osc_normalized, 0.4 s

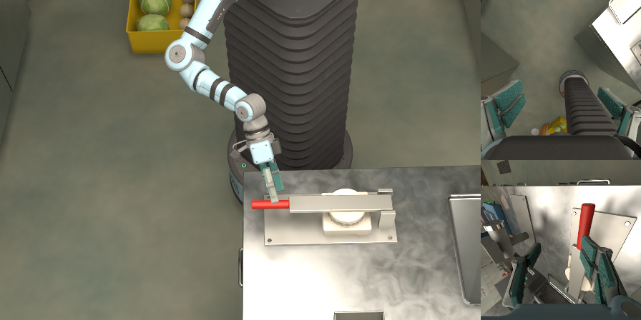R 436 -518 165, 59 -26 -77, -55 56 -62, 70. L 551 212 434, 0 0 -100, 0 -100 0, 120. Camera 1141 -1200 1760, -43 36 -83, 70 71 -6

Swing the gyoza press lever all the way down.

done
